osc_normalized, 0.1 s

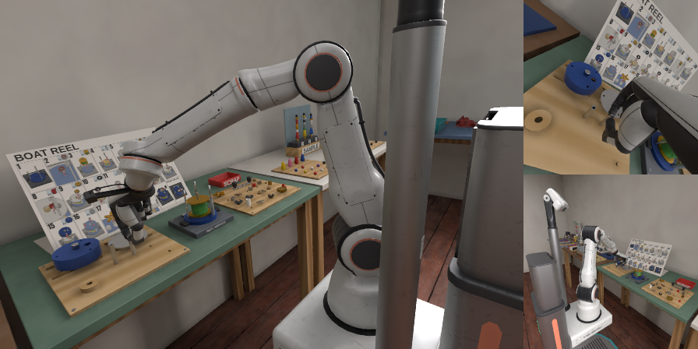R 595 280 42, 7 -1 -100, 100 -7 7, 0, tips 24 52 154, 26 80 156, 9 61 93, -14 58 83, -30 58 75. Base. Camera -160 533 426, 66 -69 -30, -74 -67 -8

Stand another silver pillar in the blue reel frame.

[0.000, -0.015, 0.061, 0.000, 0.000, 0.000, 1.00, 0.000, 0.000, 0.000, 0.000, 0.000, 0.000, 0.000, 0.000, 0.000, 0.000, 0.000, 0.000, 0.000, 0.000, 0.000, 0.000, 0.000, 0.000]
